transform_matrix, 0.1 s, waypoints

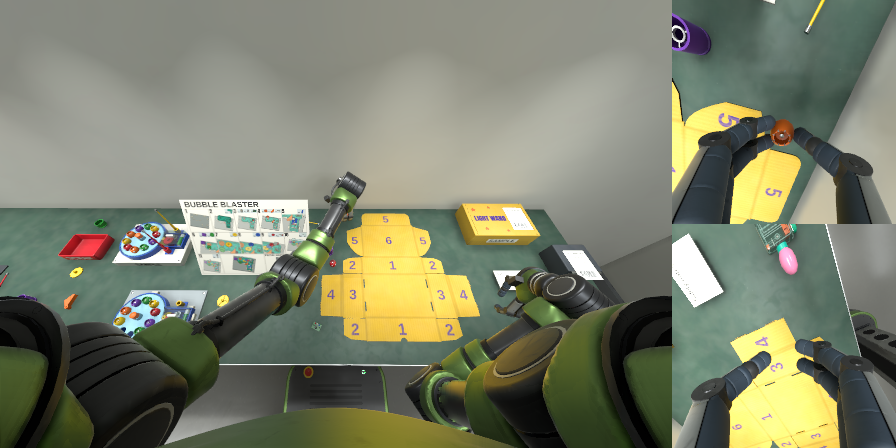R 301 -482 912, 0 0 -100, -94 34 0, 26, tips 0 -23 146, 12 21 147, -12 21 147. L 686 -41 823, -3 -1 -100, 99 17 -3, 18, tips 0 18 145, 12 -18 147, -12 -17 147. Base. Head 0 54. Camera 107 -2 1565, 58 0 -81, 0 -100 0
right matrix: -0.338 -0.941 -0.003 0.301 -0.941 0.338 0.000 -0.482 0.001 0.003 -1.000 0.912; gripper: 0.026; thumb: 0.000 -0.023 0.146; index: 0.012 0.021 0.147; middle: -0.012 0.021 0.147
left matrix: -0.170 0.985 -0.025 0.686 0.985 0.170 -0.011 -0.041 -0.006 -0.027 -1.000 0.823; gripper: 0.018; thumb: 0.000 0.018 0.145; index: 0.012 -0.018 0.147; middle: -0.012 -0.017 0.147
base: 0.000 0.000 0.000
head: 0.000 0.950

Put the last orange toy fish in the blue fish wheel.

right matrix: -0.338 -0.941 -0.003 0.301 -0.941 0.338 -0.001 -0.481 0.001 0.002 -1.000 0.912; gripper: 0.027; index: 0.012 0.020 0.147; middle: -0.012 0.022 0.147
left matrix: -0.169 0.985 -0.037 0.596 0.986 0.169 -0.001 -0.051 0.005 -0.037 -0.999 0.883; gripper: 0.003; thumb: 0.000 0.014 0.143; index: 0.012 -0.013 0.146; middle: -0.012 -0.013 0.146
base: -0.001 0.000 -0.001
head: -0.003 0.945
